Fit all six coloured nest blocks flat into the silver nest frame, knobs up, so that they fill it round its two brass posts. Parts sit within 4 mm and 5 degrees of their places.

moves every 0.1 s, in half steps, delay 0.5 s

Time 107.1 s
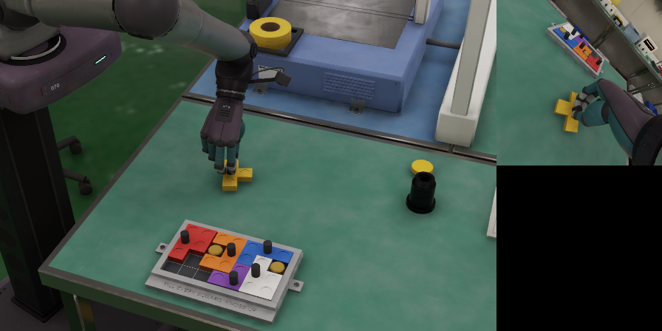C539 R482729538500600500473500404007t515537625i522559624m504559622r490540566l479539560e452625506

R472466409501454499500
R472480404500456500500
R471490402501456501500
R471496402501456501500e392466458
R471498402501454499500e387470462
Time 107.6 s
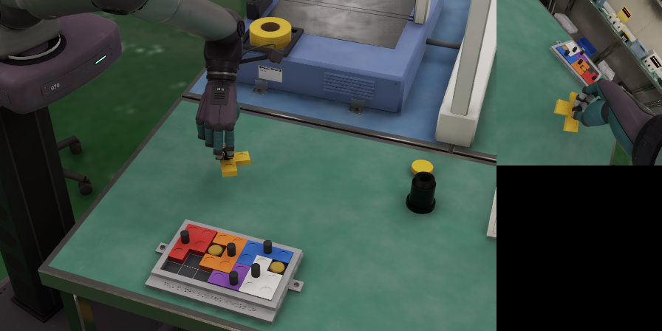C539 R480716530499600500496500400007t515537625i522559624m504559622r490540566l479539560e440610500

R468498402501454499500e387472470
R470498404500454500500e392472479
R470498404500456500500e396476486
R471498402500456500500e401482492
R471502402500456500500
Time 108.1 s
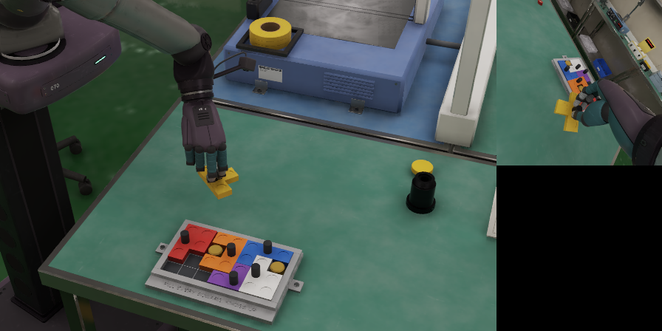C539 R473714506499600501534502406007t515537625i522559624m504559622r490540566l479539560e416601490

R472506404500456500500
R473514411501458499500
R477520424501462499500
R481532447500470500500
R490540468499478499500
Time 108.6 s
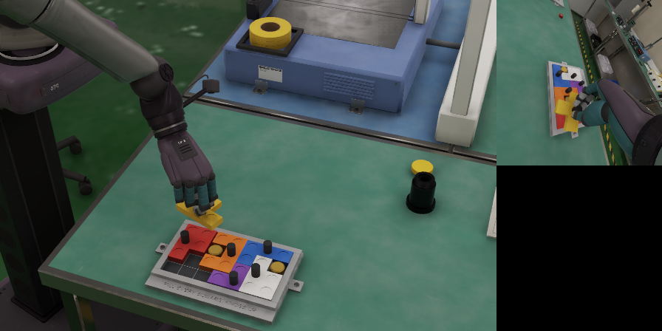C539 R467714486497600501561503421007t515537625i522559624m504559622r490540566l479539560e394596487

R496540487
R497532497e487542474
Re492526485
R500506503500500500500
hold
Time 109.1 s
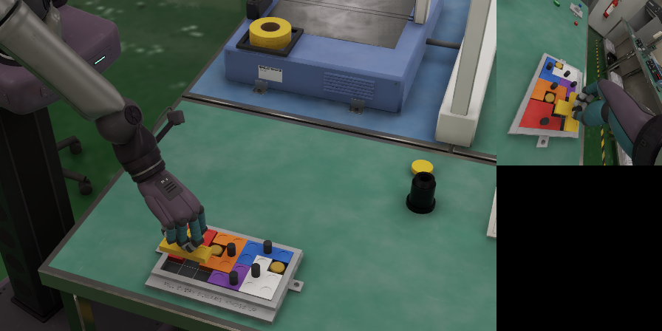C539 R463720471497600501580503440007t515537625i522559624m504559622r490540566l479539560e386598485

hold
R499498501
hold
R499502501499504501500
R500508503497506503500
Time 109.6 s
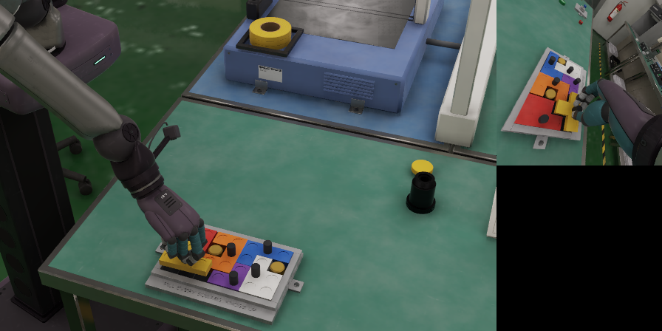C539 R463725470497600501581503442007t515537625i522559624m504559622r490540566l479539560e384603482

R500510503
R501510501
R500508500
R500506503
R500506503
R500506503
